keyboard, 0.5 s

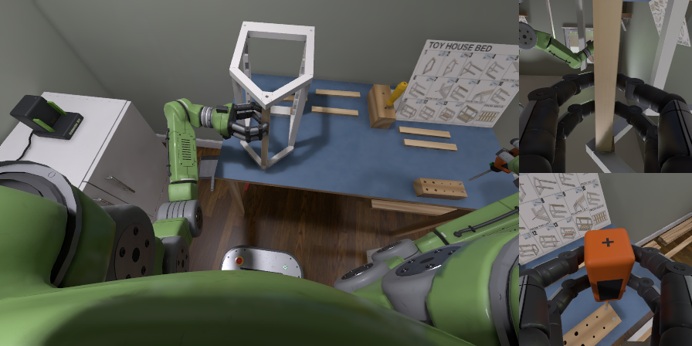R 716 477 291, 60 46 65, 75 -3 -66, 35, tips 19 -24 144, 18 27 146, -18 28 146, -18 -22 144. L 14 476 389, 99 0 -14, 14 0 99, 14, tips 18 15 144, 18 -16 146, -18 -16 146, -18 15 144. Base. Camera 730, 0 90 44, 100 0 0

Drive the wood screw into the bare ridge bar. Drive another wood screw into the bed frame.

R> f10 s1 q1 x15 L> x14
